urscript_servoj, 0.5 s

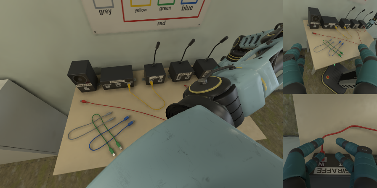R joints 45 113 -100 60 136 -63 -125, 80 -745 73, -4 6 -100, 55 83 3, 23, tips 19 -20 131, 19 20 131, -19 20 131, -19 -20 131. L joints 88 119 -71 126 -26 73 -132, 324 294 362, 31 -81 -49, -81 -49 30, 112, tips 19 66 131, 19 -66 131, -19 -66 131, -19 66 131. Torso joints 651. Base. Head -45 56. Camera 100 -52 579, 39 -39 -83, -71 -71 0
servoj([0.7834, 1.9748, -1.7403, 1.0463, 2.3666, -1.0964, -2.1753]) # right
rq_move(201) # right
set_thumb([0.019, -0.020, 0.131]) # right
set_index([0.019, 0.020, 0.131]) # right
set_middle([-0.019, 0.020, 0.131]) # right
set_ring([-0.019, -0.020, 0.131]) # right
servoj([1.5408, 2.0744, -1.2336, 2.1918, -0.4553, 1.2752, -2.3037]) # left
rq_move(0) # left
set_thumb([0.019, 0.066, 0.131]) # left
set_index([0.019, -0.066, 0.131]) # left
set_middle([-0.019, -0.066, 0.131]) # left
set_ring([-0.019, 0.066, 0.131]) # left
set_torso([0.651])
set_base([0.000, 0.000, 0.0000])
set_head([-0.7865, 0.9781])

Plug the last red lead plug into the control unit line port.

servoj([0.6424, 2.2134, -1.5019, 1.7099, 2.1494, -0.9128, -1.8692]) # right
set_ring([-0.019, -0.021, 0.131]) # right
servoj([1.5412, 2.0736, -1.2313, 2.1903, -0.4544, 1.2767, -2.3017]) # left
set_torso([0.650])
set_base([0.000, 0.000, 0.0006])
